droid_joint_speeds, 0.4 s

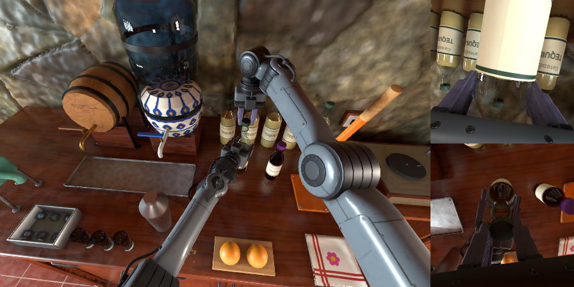R joints 89 4 9 14 -37 -106 -130, 724 -257 1300, 0 0 -100, -30 -96 0, 32. L joints 57 -23 -45 28 -3 -11 27, 735 -261 1161, 74 -60 -29, 63 78 0, 74. Torso joints 592. Base. Head -14 46. Camera 238 -20 1726, 67 -17 -72, -25 -97 0

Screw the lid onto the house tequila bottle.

[0.02, -0.01, -0.14, -0.06, 0.39, 0.11, -0.36, 1.00, 0.00, 0.00, 0.00, 0.00, 0.00, 0.00, 0.00, 0.32, 0.000, 0.000, 0.000, 0.000, 0.00, 0.00]
